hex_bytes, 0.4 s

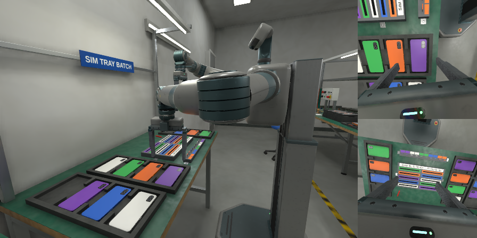R 14 63 1040, 0 100 0, -37 0 -93, 128. L -53 283 650, -1 100 4, 97 2 -25, 128. Base. Camera 1193, 0 19 98, 100 2 0

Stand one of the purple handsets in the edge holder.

80080080080080080000083C7C880C8137C28F8000800800800
